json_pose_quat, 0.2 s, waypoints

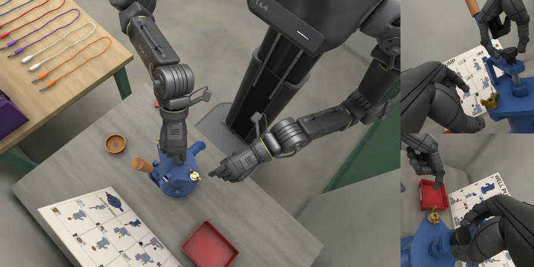R 448 -3 303, 0 0 -100, 70 71 0, 29, tips 13 18 105, 20 60 106, 5 60 105, -8 34 56, -17 33 50. L 403 99 273, 34 -37 -86, -93 1 -37, 29, tips 12 -11 104, 12 -68 105, 5 -37 62, -8 -34 56, -18 -33 50. Base. Camera 616 144 962, -34 -20 -92, -68 73 9
{"right": {"position": [0.448, -0.003, 0.303], "rotation": [0.002, -0.378, -0.926, 0.000], "gripper": 0.029, "thumb": [0.013, 0.018, 0.105], "index": [0.020, 0.060, 0.106], "middle": [0.005, 0.060, 0.105], "ring": [-0.008, 0.034, 0.056], "little": [-0.017, 0.033, 0.050]}, "left": {"position": [0.403, 0.099, 0.273], "rotation": [0.001, 0.652, -0.711, 0.263], "gripper": 0.029, "thumb": [0.012, -0.011, 0.104], "index": [0.012, -0.068, 0.105], "middle": [0.005, -0.037, 0.062], "ring": [-0.008, -0.034, 0.056], "little": [-0.018, -0.033, 0.050]}, "base": [0.000, 0.000, 0.000]}

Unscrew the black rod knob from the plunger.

{"right": {"gripper": 0.010, "thumb": [0.013, 0.022, 0.105], "index": [0.020, 0.054, 0.105], "middle": [0.005, 0.055, 0.105], "ring": [-0.008, 0.035, 0.055], "little": [-0.018, 0.032, 0.050]}, "left": {"position": [0.403, 0.100, 0.273], "middle": [0.005, -0.037, 0.063], "ring": [-0.008, -0.034, 0.055], "little": [-0.017, -0.033, 0.050]}}
